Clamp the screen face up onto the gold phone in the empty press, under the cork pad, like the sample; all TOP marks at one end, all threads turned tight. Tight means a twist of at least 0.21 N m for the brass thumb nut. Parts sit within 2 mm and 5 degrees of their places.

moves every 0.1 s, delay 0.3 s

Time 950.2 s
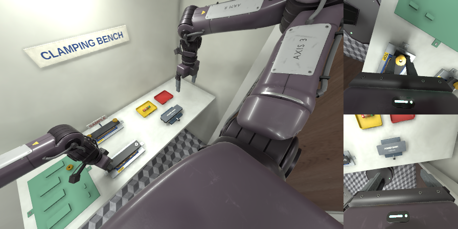C552 R521597375500600500574500567110e572508322 L422653286500600500418500557027e391552227

L500500499500560500500
L500500499500560500500
L500500499500559500500e507484509
L500500499500559500500
L500500499500560500500
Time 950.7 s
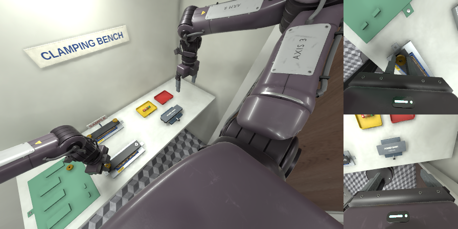C552 R521598375500600500574500567110e572508322 L422653286500600500516500599027e393544230

L500500500500560500500
L500500500500559500500e506491506
L500500500500559500500e503496503
L500500500500559500500e502500503
L500500500500559500500e501501502
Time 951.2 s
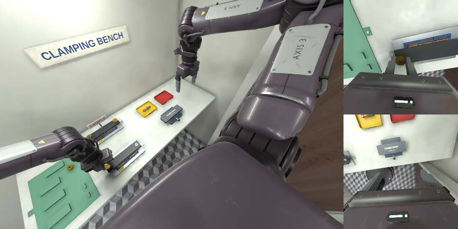C552 R521598375500600500574500567110e572508322 L422653286500600500596500529027e397536234

L500500500500559500500e500503501
L500500500500560500500e500502501
L500500500500560500500e500502501
L501500500500559500500e501501502
L501500500500556500510e502500503
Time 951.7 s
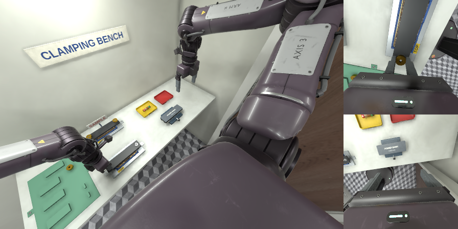C552 R521597375500600500574500567110e572508322 L422653286500600500567500426027e397536234

L501500499500541500500
L501500499500523500500
L501500499500510500500
L500499499
hold
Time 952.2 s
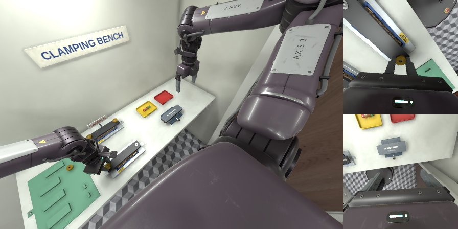C552 R521598375500600500574500567110e572508322 L422653286500600500489500401037e398535235

hold
hold
hold
hold
L500500499500475500500
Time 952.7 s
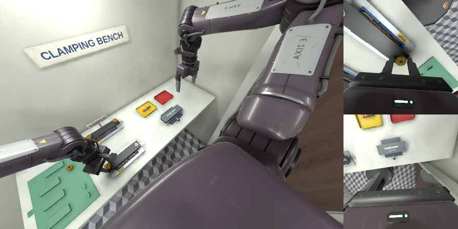C552 R521598375500600500574500567110e572508322 L422653286500600500487500401037e398534235

L500500499500450500500
L499499498500441500500
L499499498500441500500
L500500498500441500500
L501500499500441500500
L500499499501441500500
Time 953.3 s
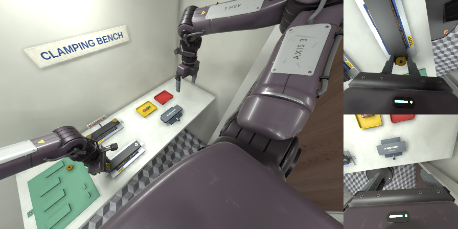C552 R521598375500600500574500567110e572508322 L422653286500600500555500416037e394542231

L500499498500440501500e497514496
L500500498500441500500
L500500500500441500500
L500500499500440500500
L500499499500441500500e500512499
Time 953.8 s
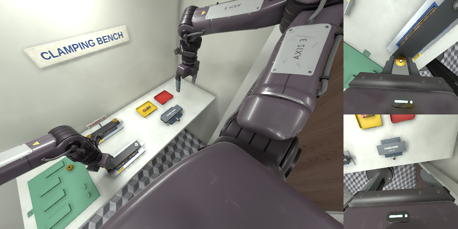C552 R521598375500600500574500567110e572508322 L422653286500600500599500513037e391550227

L500499498500441500500
L500499499500441501500
L500500498500440500500e501505501
L500500499500440500500e501500502
L500499499500441500500e501500502
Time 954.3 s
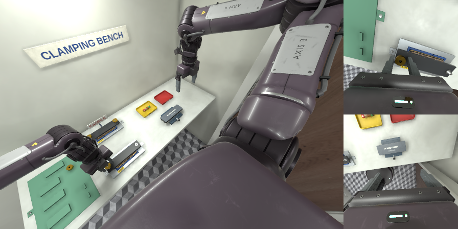C552 R521598375500600500574500567110e572508322 L422653286500600500532500595037e391558225

L501500498500441500500e501501502
L501499498500441500500e501497503
L500499498500441500500
L500499499500441500500e501500502
L500500499500440500500e501499502
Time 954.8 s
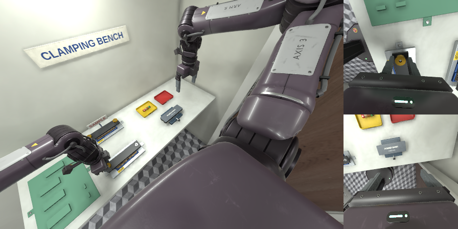C552 R521598375500600500574500567110e572508322 L422653286500600500428500570037e391557225

L500499499500441500500
L500500498500444500463
L500500499500459500500e501507500
L500500499500477500500
L500499499501490500500
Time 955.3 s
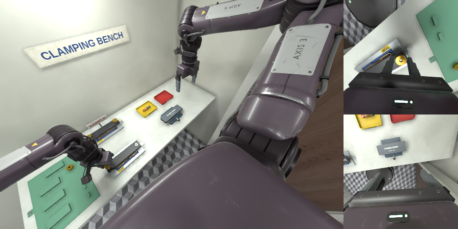C552 R521598375500600500574500567110e572508322 L422653286500600500406500466037e390560224

hold
L501499499500500500500
hold
hold
hold
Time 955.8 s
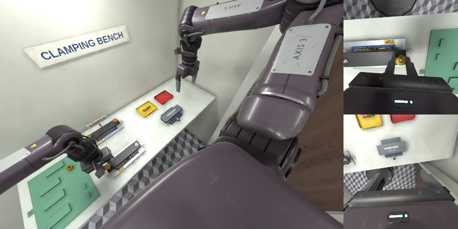C552 R521598375500600500574500567110e572508322 L422653286500600500421500438027e391561224

L501499499500525500500
L501499499500550500500
L500499498500559500500e501488505
L500499498500560500500
L500499498500560500500e502484507
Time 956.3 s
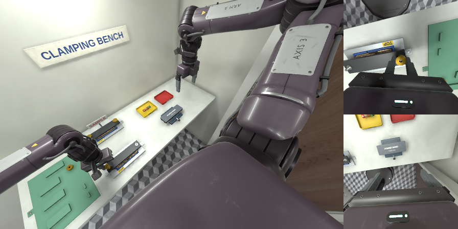C552 R522598375500600500574500567110e572508322 L422653286500600500404500471027e391559225

L500499499500559500500
L500499499500559500500
L500499499500559500500
L500499499500560500500e503485507
L500499499500560500500
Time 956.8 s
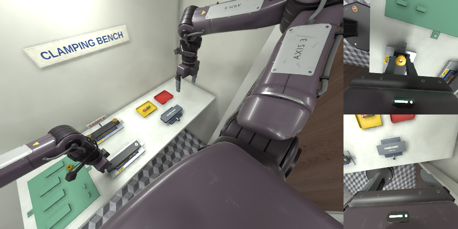C552 R521597375500600500574500567110e572508322 L422653286500600500432500574027e391552227

L499499499500559500500e506482509
L499499499500559500500
L499499499500560500500
L499499499500559500500
L500499500500559500500e510482510
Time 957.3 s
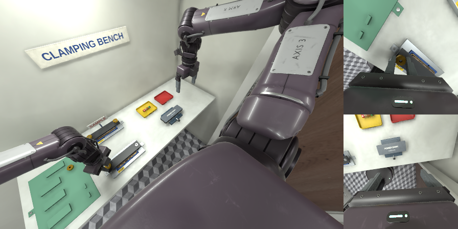C552 R521598375500600500574500567110e572508322 L422654286500600500537500593027e393544231

L500499500500559500500e508488508
L500499500500560500500e504497505
L500499500500560500500e501500502
L500499500500559500500e502500503
L500499500501559500500e502499502
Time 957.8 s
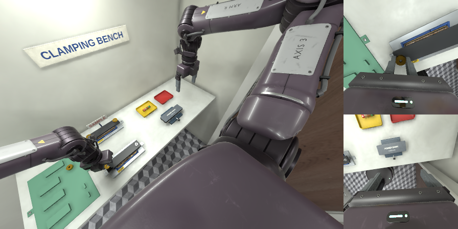C552 R521597375500600500574500567110e572508322 L422653286500600500600500507027e396537234

L500499500501560500500e501502502
L501499500500560500500e499503500
L501499500500559500500
L501499500500556500510e506493506
L501499499500541500500
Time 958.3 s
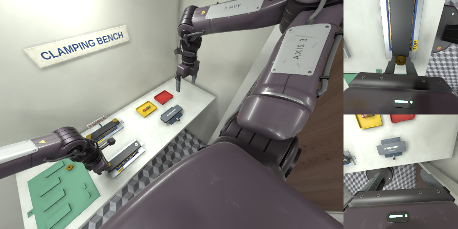C552 R521598375500600500574500567110e572508322 L422654286500600500549500413027e397537234

L501499499500523500500
L501499499500510500500
hold
hold
hold
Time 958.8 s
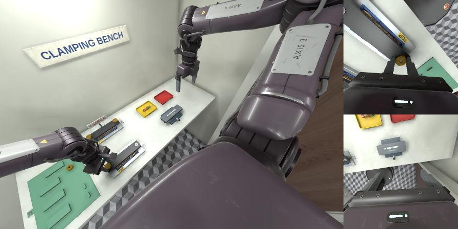C552 R521598375500600500574500567110e572508322 L422653286500600500487500401037e399533235

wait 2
L500500499500475500500e492514494
L500500499500450500500
L499500498500441500500
L500499498501441500500
L501499498501441500500
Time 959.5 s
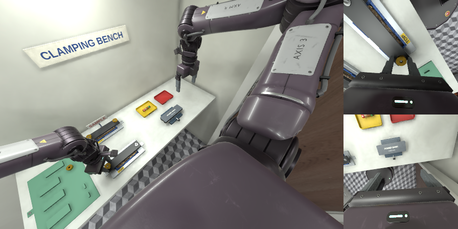C552 R521597375500600500574500567110e572508322 L422653286500600500524500403037e396538233

L501500499500441500500
L500500499500441500500
L499500499500440500500
L500499499500441500500
L500499498500441500500e499508498
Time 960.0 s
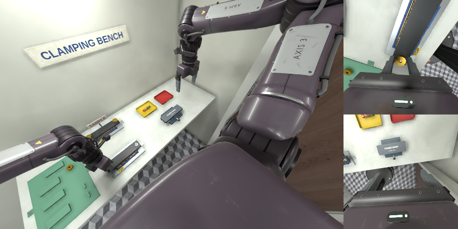C552 R521597375500600500574500567110e572508322 L422653286500600500598500479037e392548229

L500499498500441500500
L500500499500440500500
L500500499500440500500
L500499499500441501500
L500499498500441501500e501506501
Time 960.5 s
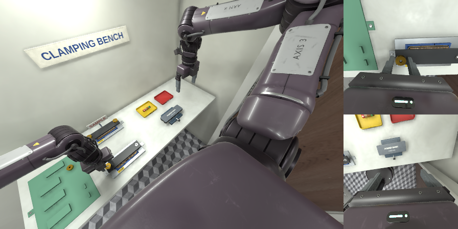C552 R521598375500600500574500567110e572508322 L422654286500600500561500579037e391555226

L501500498500441500500e501498503
L501499499500441500500e501497503
L500499499500441500500e501503501
L500500499500441500500e501500502
L500500498500440500500e500500500
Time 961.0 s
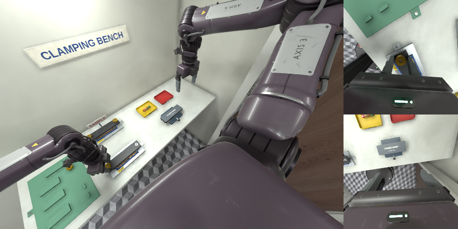C552 R521597375500600500574500567110e572508322 L422653286500600500455500589037e391557225

L500499499500440500500e501500502
L500499499500441500500
L500499499500441500500e501500502
L500500498500444500463
L500499499501459500500e500504499
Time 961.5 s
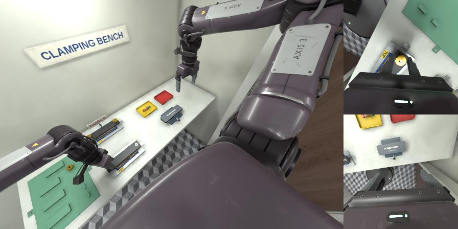C552 R521598375500600500574500567110e572508322 L422653286500600500400500499037e391559225

L500500498500477500500
L500499499500490500500
hold
hold
hold
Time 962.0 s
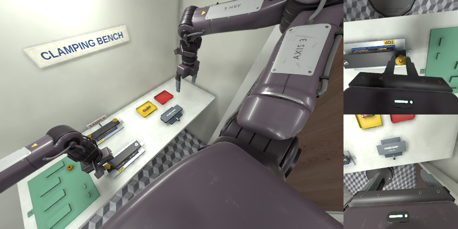C552 R521598375500600500574500567110e572508322 L422653286500600500421500439027e391560224

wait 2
L500500499500525500500
L500500499500550500500e501488505
L500500499500559500500
L500500499500559500500
L500500499500559500500e503486507
L500500499500559500500
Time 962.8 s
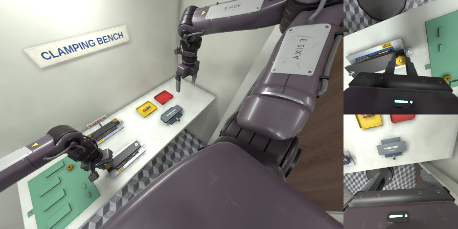C552 R521597375500600500574500567110e572508322 L422653286500600500402500482027e391556226

L500500499500559500500
L500500499500560500500e504486507
L500500499500560500500
L500500499500559500500e506483509
L500500499500559500500
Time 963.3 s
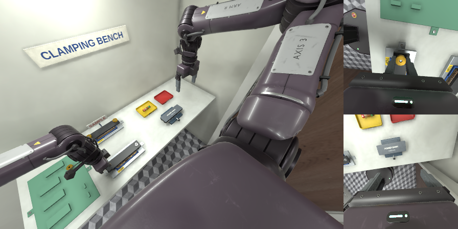C552 R521597375500600500574500567110e572508322 L422653286500600500441500581027e392548229

L500500499500559500500
L500500499500559500500e509485510
L500500499500560500500
L500500499500560500500e506492506
L500500500500560500500e502502503
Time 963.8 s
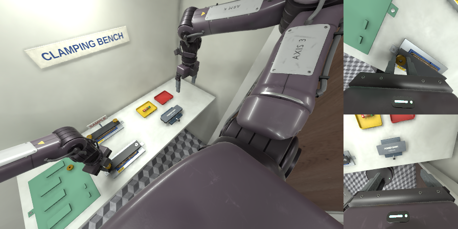C552 R521598375500600500574500567110e572508322 L422654286500600500547500588027e395539233

L500500500500559500500e501502502
L500500500500559500500e501501502
L500500500500560500500e501501502
L500500500500560500500e502500503
L500500500500559500500e501501502
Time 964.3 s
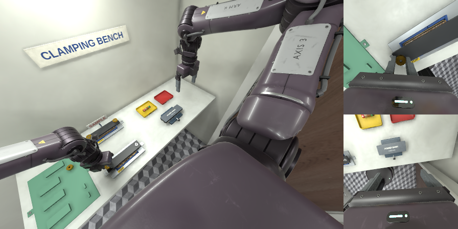C552 R521597375500600500574500567110e572508322 L422653286500600500600500496027e397536234

L500500500500559500500e500503501
L500500500500559500500e501501502
L501500499500557500510
L501500499500541500500
L501500499500523500500
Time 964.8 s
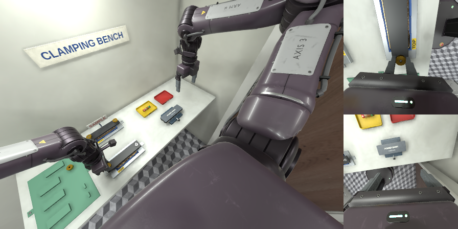C552 R521597375500600500574500567110e572508322 L422654286500600500539500408027e397536234

L501500499500510500500
L499499499
hold
hold
hold
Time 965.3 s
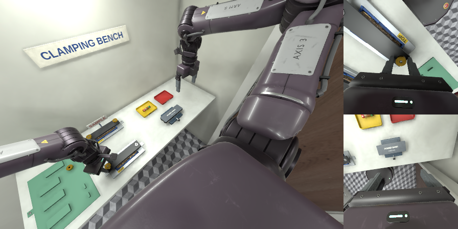C552 R521598375500600500574500567110e572508322 L422654286500600500487500401037e399534235

hold
L501499499500476500500e493514495
L501499499500453500500
L499500498500445500500
L499500498500444500500
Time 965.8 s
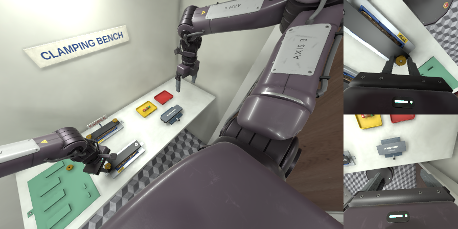C552 R521598375500600500574500567110e572508322 L422653286500600500501500400037e397536234

L500500498500444500500
L501500499501444500500
L501500499501444500500
L500499498500444500500
L500499498500444500500
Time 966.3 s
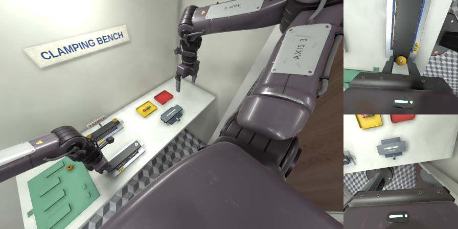C552 R521597375500600500574500567110e572508322 L422654286500600500587500452037e393545229

L500500499500444500500e499510498
L500500499500444500500
L500499499500444500500
L500500498500444500500e500511499
L500500498500444500500
